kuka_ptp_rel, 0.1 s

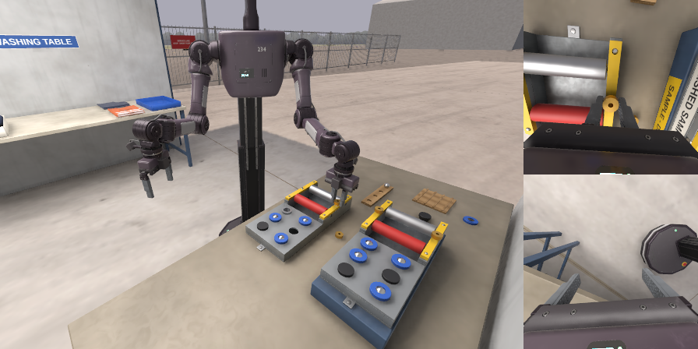R joints 13 8 17 91 13 -107 81, 490 -393 166, 0 0 -100, -93 38 0, 110. L joints 25 0 1 65 26 -90 98, 572 262 81, 0 0 -100, 82 57 0, 27. Torso joints 915. Base. Camera 1286 -141 619, -87 13 -48, 15 99 0

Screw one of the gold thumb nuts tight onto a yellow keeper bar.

L: PTP_REL {A1 -0.40, A2 0.36, A3 0.67, A4 0.50, A5 -5.36, A6 -0.23, A7 -6.91}
L: GRIP(15.9)
